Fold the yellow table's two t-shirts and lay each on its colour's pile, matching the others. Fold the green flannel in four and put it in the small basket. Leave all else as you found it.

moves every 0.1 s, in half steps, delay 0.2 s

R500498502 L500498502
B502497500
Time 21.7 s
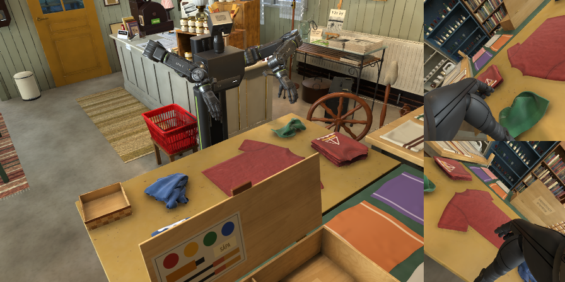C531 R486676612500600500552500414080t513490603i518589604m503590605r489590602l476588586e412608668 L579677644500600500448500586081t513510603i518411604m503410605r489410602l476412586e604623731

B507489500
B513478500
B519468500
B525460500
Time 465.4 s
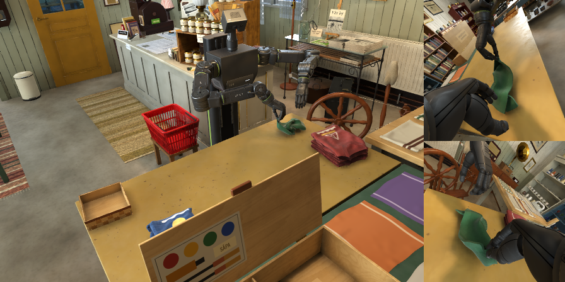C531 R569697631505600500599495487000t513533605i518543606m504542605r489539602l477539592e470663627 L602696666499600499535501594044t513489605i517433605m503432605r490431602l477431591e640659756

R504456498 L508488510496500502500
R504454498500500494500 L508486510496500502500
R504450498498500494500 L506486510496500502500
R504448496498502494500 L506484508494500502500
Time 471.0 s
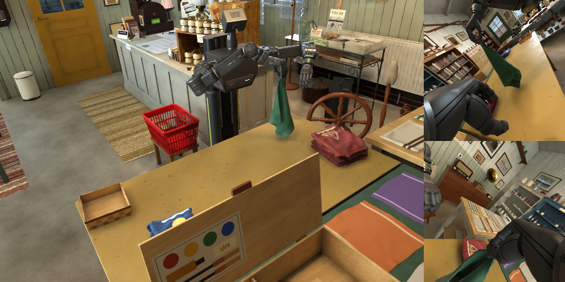C531 R569637621533594492591466479000t513533605i518543606m504542605r489539602l477539592e469642627 L608672674490596472533530590044t513489605i517433605m503432605r490431602l477431591e637652777

hold
hold
hold
hold
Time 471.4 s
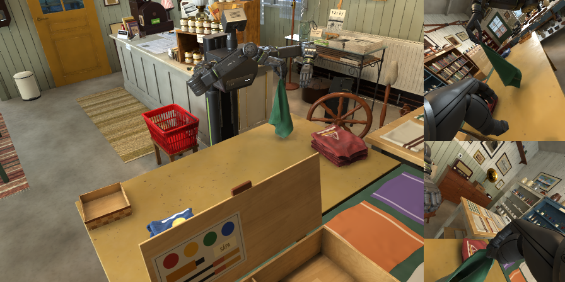C531 R569637621533594492591466479000t513533605i518543606m504542605r489539602l477539592e469642627 L608672674490596472533530590044t513489605i517433605m503432605r490431602l477431591e637652777

hold
hold
hold
hold
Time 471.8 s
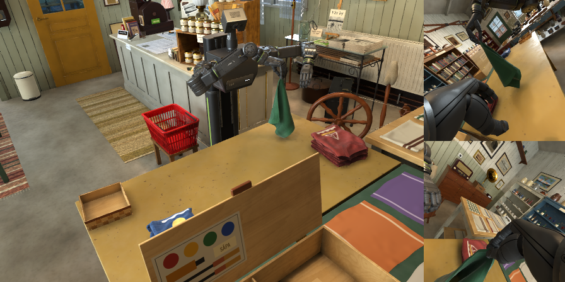C531 R569637621533594492591466479000t513533605i518543606m504542605r489539602l477539592e469642627 L608672674490596472533530590044t513489605i517433605m503432605r490431602l477431591e637652777

hold
hold
hold
hold
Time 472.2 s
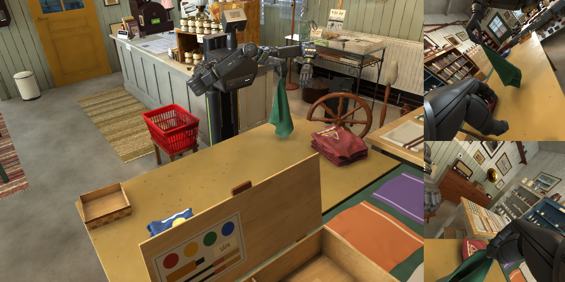C531 R569637621533594492591466479000t513533605i518543606m504542605r489539602l477539592e469642627 L608672674490596472533530590044t513489605i517433605m503432605r490431602l477431591e637652777

hold
hold
hold
hold
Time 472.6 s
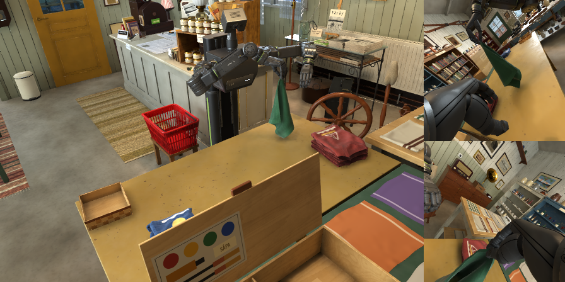C531 R569637621533594492591466479000t513533605i518543606m504542605r489539602l477539592e469642627 L608672674490596472533530590044t513489605i517433605m503432605r490431602l477431591e637652777

hold
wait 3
R498496500500502500500 L496498500498496504500t500496500i500504500m500504500r500504500l500504500
R498494498500506500500 L494498498496494508500t500490499i500505500m501503500r500505500
R498492498500508500500 L494500496496490512500t500498500i500502500r500502500
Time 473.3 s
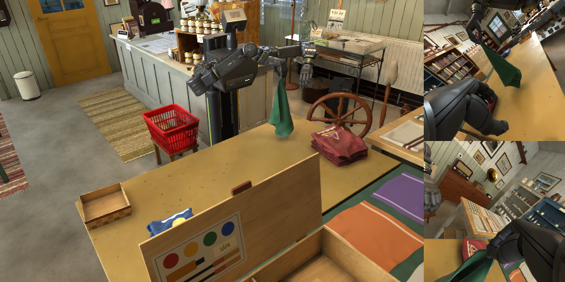C531 R569637621533594492591466479000t513533605i518543606m504542605r489539602l477539592e469642627 L608672674490596472533530590044t513489605i517433605m503432605r490431602l477431591e637652777

R498490498500508500500 L494502496496490512500t500494499i500504499m500503499r500502500
R500490498500508500500 L494502494494490512500t500502500i501500500m500502500r500501500
R500490498500508498500 L494500494494488512500
R500490496500508498500 L494500494494488512500i500499500
